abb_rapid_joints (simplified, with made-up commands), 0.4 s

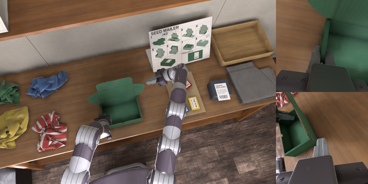R joints 27 87 -14 42 -131 -87 74, 615 -284 163, 16 77 -62, 93 -33 -17, 0. L joints -27 40 36 95 35 -29 -10, 507 34 46, 61 1 -79, 0 -100 -1, 13. Torso joints 712. Base. Camera 95 -93 1390, 36 -9 -93, -24 -97 0
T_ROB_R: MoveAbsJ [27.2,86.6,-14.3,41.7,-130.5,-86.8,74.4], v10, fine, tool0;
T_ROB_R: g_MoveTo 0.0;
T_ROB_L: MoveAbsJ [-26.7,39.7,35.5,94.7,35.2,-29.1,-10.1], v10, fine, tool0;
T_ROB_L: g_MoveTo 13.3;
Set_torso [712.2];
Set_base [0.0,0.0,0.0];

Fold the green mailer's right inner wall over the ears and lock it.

T_ROB_R: MoveAbsJ [25.5,95.8,-14.4,20.8,-130.0,-94.8,83.2], v300, fine, tool0;
T_ROB_L: MoveAbsJ [-26.8,40.8,32.2,97.3,35.2,-29.6,-9.9], v40, fine, tool0;
T_ROB_L: g_MoveTo 8.3;
Set_torso [708.5];
Set_base [0.1,-0.1,0.0];
